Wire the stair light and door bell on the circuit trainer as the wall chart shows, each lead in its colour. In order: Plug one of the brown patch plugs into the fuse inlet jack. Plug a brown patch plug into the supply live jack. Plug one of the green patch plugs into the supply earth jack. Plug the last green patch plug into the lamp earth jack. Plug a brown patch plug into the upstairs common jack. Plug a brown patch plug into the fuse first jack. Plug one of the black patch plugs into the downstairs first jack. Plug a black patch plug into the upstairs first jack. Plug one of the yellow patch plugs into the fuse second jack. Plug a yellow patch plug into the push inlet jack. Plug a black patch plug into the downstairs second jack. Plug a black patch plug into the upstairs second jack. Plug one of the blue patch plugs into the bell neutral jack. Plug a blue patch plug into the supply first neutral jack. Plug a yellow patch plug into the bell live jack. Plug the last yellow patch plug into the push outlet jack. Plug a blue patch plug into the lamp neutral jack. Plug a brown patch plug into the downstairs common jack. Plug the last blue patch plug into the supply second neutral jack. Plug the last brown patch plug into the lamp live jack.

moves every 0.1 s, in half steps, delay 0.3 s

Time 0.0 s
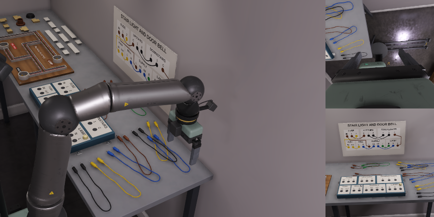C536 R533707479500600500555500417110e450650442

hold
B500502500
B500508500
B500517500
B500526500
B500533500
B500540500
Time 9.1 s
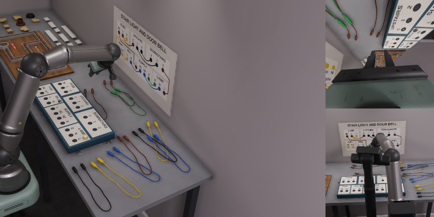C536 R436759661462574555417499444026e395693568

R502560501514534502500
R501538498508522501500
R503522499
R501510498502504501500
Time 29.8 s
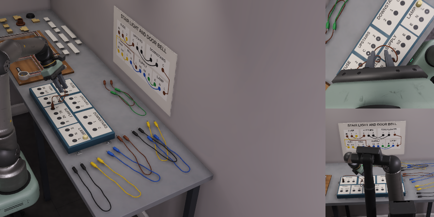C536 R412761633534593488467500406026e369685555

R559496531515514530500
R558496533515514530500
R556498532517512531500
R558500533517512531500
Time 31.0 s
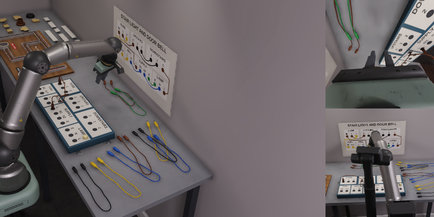C536 R451760655464589527439499421026e402702582

R553540529529516529500
R543548527530514528500
R531554519529514525500
R518548510522512520500e529526497
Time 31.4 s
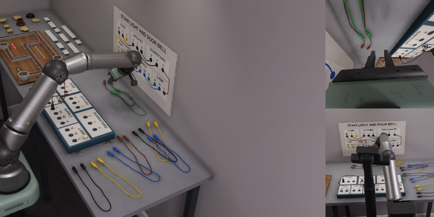C536 R464767662451572549430500429026e418713584

R507536503514508513500
R501520503508504508500
R500508500503502503500
hold
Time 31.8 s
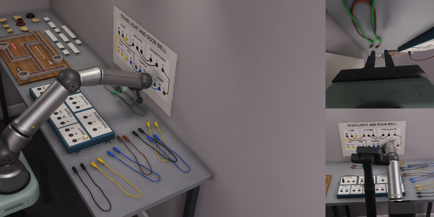C536 R468776665446556563424500435026e426719584

hold
hold
R493506506
R485512515500502500500
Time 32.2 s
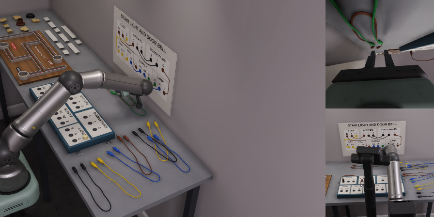C536 R468778665445553565423500436026e426719584

R475522529
R467530536500502500500
R472538530
R484536517
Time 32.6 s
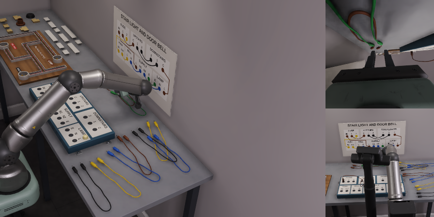C536 R466780667446553565423500436026e425719585

R494524508
R497512503
hold
hold
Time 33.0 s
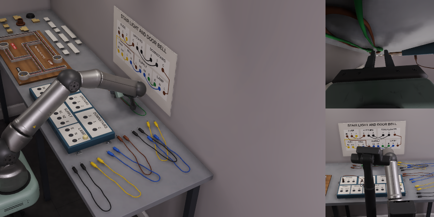C536 R461788673446553566422500437026e424721588

R502500501500500500474
hold
R500500500
hold
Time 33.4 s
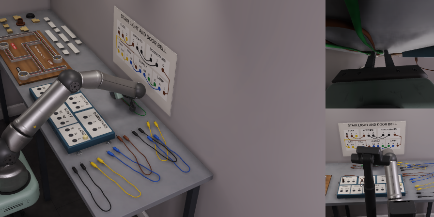C536 R461788673446553566422500437013e424721588

hold
hold
R500486500499502497500
R500470500495504496500
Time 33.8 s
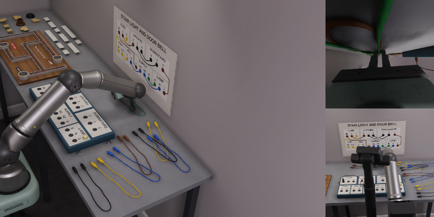C536 R461788673446553566422500437012e424721588

R497448497487508490500
R496428494480512485500
R492414488477514484500
R490412483475516483500
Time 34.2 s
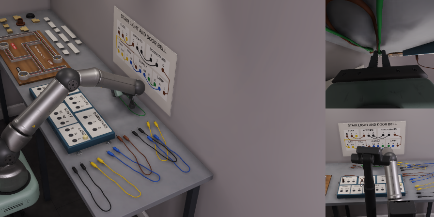C536 R461782673451558565420500439012e420716587

R482414475473516482500
R477416467472516484500
R472424453469516485500
R464430441469516485500
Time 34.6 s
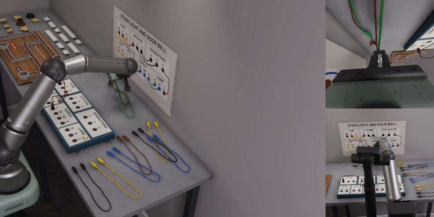C536 R458763669467575557414500449012e406704583

R454444433468516484500
R451456425467518486500
R447472419466518488500
R445482414465516490500
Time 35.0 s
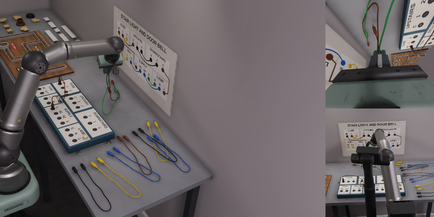C536 R449747655485591538407500462011e391694575

R445492414465516490500
R443500413464516492500
R443506413464516493500
R443510413464516493500
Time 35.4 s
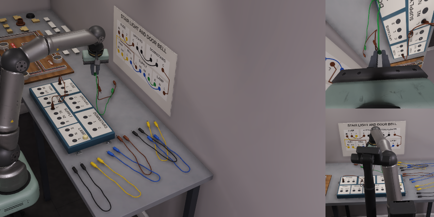C536 R437743636497599516403501475011e378688562

R443516413465518496500
R444522416464518498500
R447534419464516498500
R449546424464516498500
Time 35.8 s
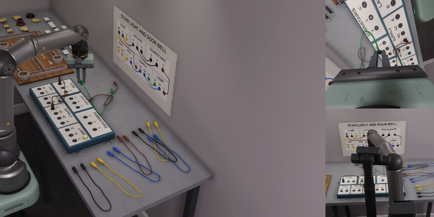C536 R425746617501599490401500489011e372685550

R456562434465516501500
R466572447467516501500
R476576464469516502500
R484574476471514503500
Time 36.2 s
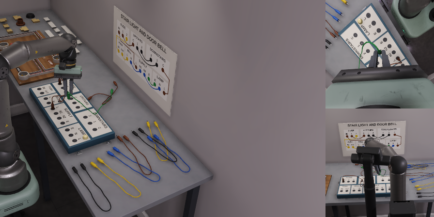C536 R416755602501594467400500500011e369684545

R492558488480508502500
R497538497491504501500
R500518500497502501500
hold
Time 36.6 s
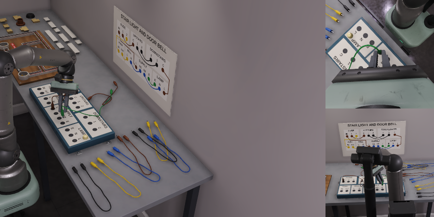C536 R412770596495585448400500509011e372685555

hold
hold
R500504500
R498508499
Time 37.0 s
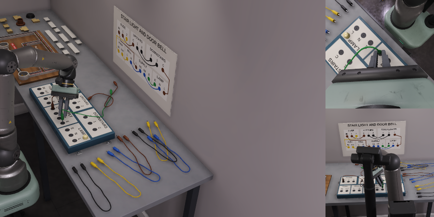C536 R412773596494585447401500510011e373686557

R500514500
R500516500
R500518500
R500518500
R500524500
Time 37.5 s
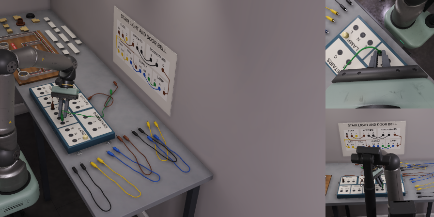C536 R412775596494585447401499510011e373686558

R500528500
R500526500
R500516500
R500510500
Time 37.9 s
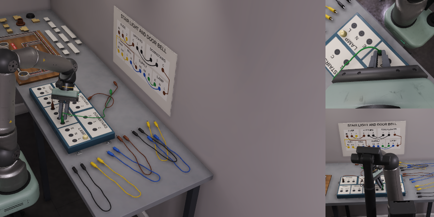C536 R412778596494584446401500510012e374686560

R500502500
R500500500503500499500
hold
hold
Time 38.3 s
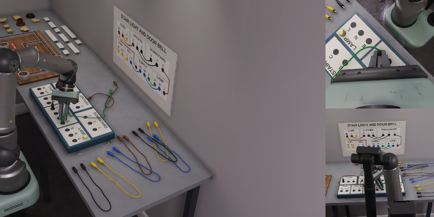C536 R412779596494584446401500510011e373687560

R500500500500500500514
hold
hold
hold
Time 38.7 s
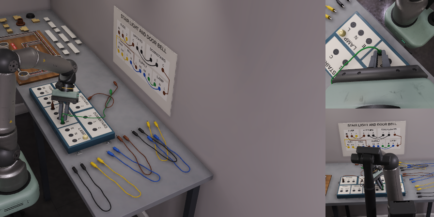C536 R412779596495585447401500510011e373686559

R500492504
R502480512
R504460521506500500500
R509438530516498498500
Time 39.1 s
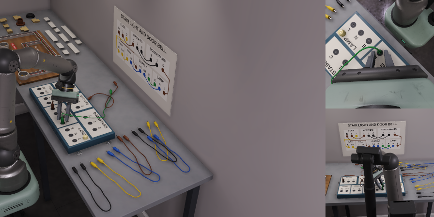C536 R412778597495585447401500510025e373686559

R515424532527496498500
R523420533533494499500
R534426538536494498500
R543434548538494497500
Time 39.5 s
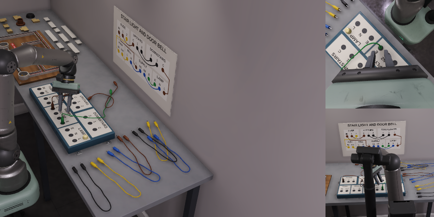C536 R414765603496590457400500509025e372685554

R553448559540492497500
R562462574544492499500
R567478583546492500500
R568490585546492500500
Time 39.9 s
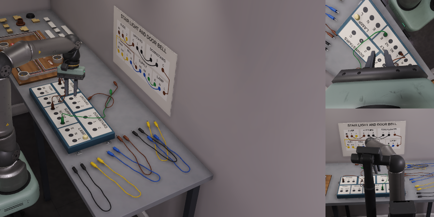C536 R425749615500599489400500502025e371685549

R568498587546492500500
R569504590548494500500
R567512589547494502500e528512547
R564522585547492502500
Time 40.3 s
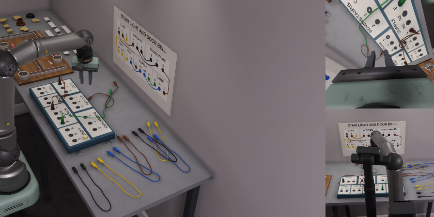C536 R438747632499598519400500497025e376686556

R559538581547492502500
R555556571548492505500
R543572557545492506500
R531580539542494504500
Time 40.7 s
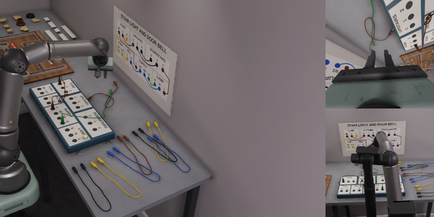C536 R452751650495586551400500491025e384689566

R517572522533496503500
R505556509523498503500
R499534502514498502500
R500516500
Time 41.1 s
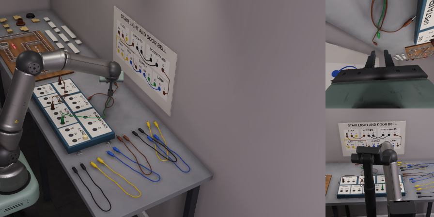C536 R460768660489565575401500486025e394694572

R500506500502500501500
hold
hold
hold
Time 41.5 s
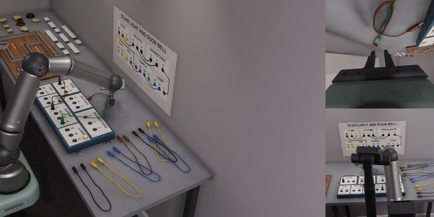C536 R460771660489561578401500485025e397695572

R497508507497500501518
R493516517496500500500
R487528531492500499500
R484536543490500498500
R481542551488502497500
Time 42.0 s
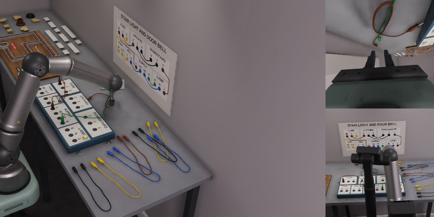C536 R459772661488562577401500485040e397696573

R482546549488502497500
R486542533492500499500
R494536519496500500500
R498522506
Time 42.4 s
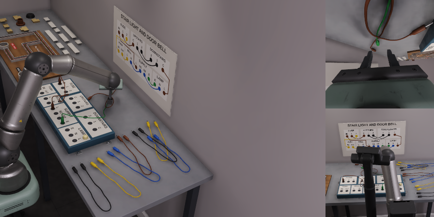C536 R455782672490569572401500486043e398699581

R499512502
hold
hold
R500500500500500500474
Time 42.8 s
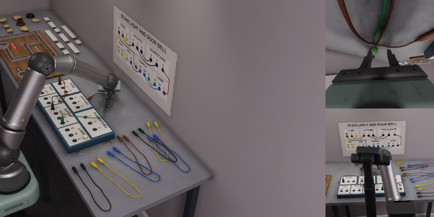C536 R454787674490570570401500486043e399701584

hold
hold
hold
hold
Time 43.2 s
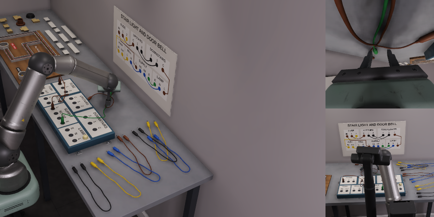C536 R454788674490570570401500486017e399701584

R501504498
R501510498
R500508500
hold
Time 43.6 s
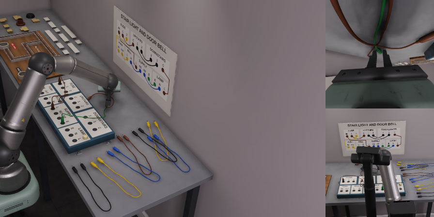C536 R454788674490570570401500486017e399701584

hold
R500500500500500500483
hold
hold
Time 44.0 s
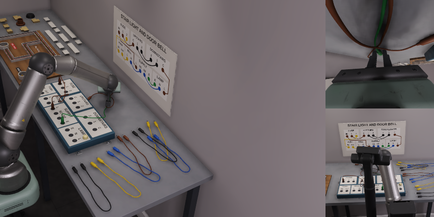C536 R454789674490570570401500486017e400702584

hold
hold
hold
R499488502502500501500
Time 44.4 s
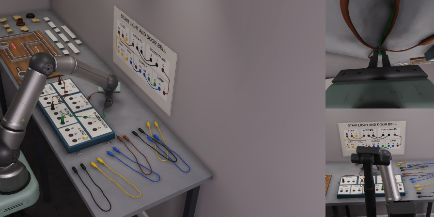C536 R454789674490570570401500486012e400702584

R500474506504500500500
R498452514508500501500
R498432521510500502500
R500418520511500500500
R505412515509500499500
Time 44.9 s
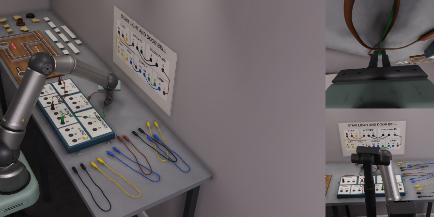C536 R454781677489567573401500486012e399700583

R511408505
R517410496
R521410491499500502500e490496494
R523408492497500501500
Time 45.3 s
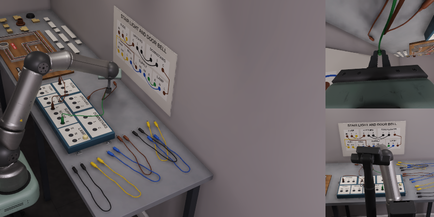C536 R456762679490564576401500486012e396697579

R520408493
R521412491498500499500
R518428493
R513446495
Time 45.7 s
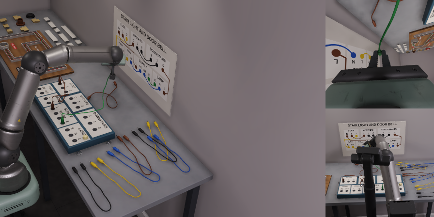C536 R460744677489565576401500486012e395697578

R508468497
R504486500
R502496501
hold
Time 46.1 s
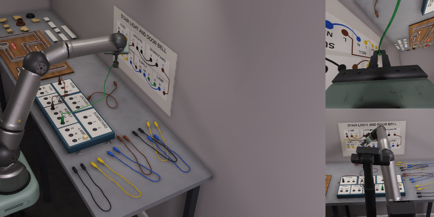C536 R463731676489565575401500486012e396697578

hold
hold
hold
R495500487496502500500
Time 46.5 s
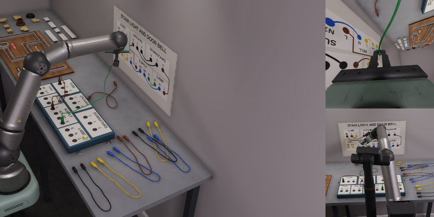C536 R463731676489565575401500486012e397697578

R492500468490504498500
R489500439479506498500
R489502413468510498500
R488502399462512497500
R492502395460512496500
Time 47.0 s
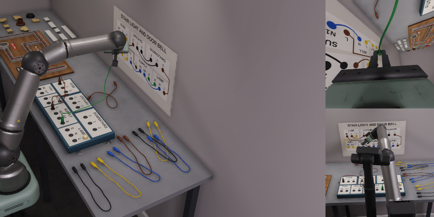C536 R462731671491569572401500488012e393695574

R495504394460512498500
R492502390459512500500
R489502391458512502500
R487502392458512502500
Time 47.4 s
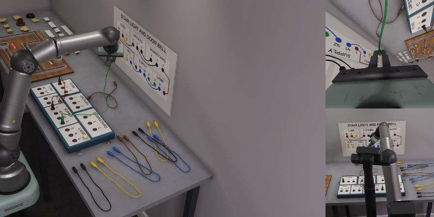C536 R460731649499586551400500497012e386690567

R480504394458512502500
R472504395459514504500
R462508399459514504500
R451516406458512506500
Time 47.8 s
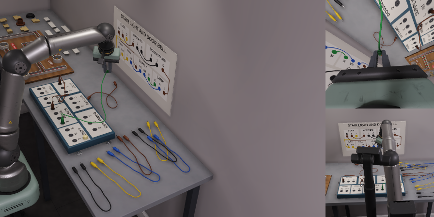C536 R457732625502597523400500506012e381688561

R441524414458512506500
R434532425460512507500
R429542437462512508500
R428550450461512510500
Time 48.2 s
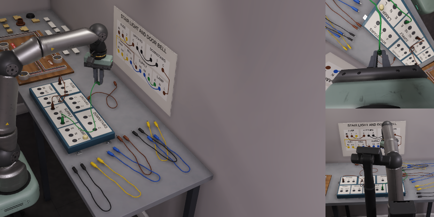C536 R448735603499600493401500516012e376686553

R432558461463512510500
R437566469465512511500
R447576478465512511500
R455582483466510509500
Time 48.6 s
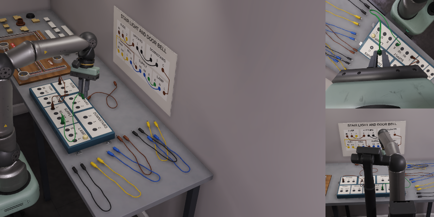C536 R431746589490592462404500526012e373685548

R468582489469510511500
R480578491474510511500
R491560496482506507500
R496538498490504504500e508510542
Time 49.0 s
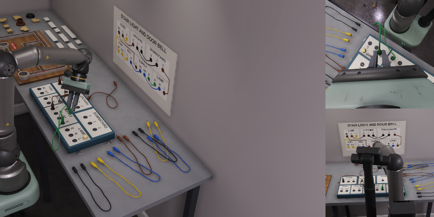C536 R421762585480580443406501533012e375686558

R500518500495502502500
hold
hold
hold
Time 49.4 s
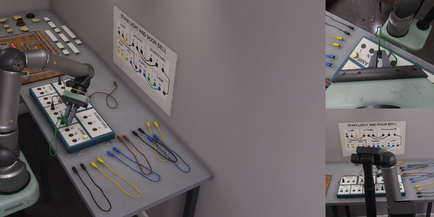C536 R419773584473571435407500538012e378689568

hold
R500502500
R499506502
R497512501
R498518499
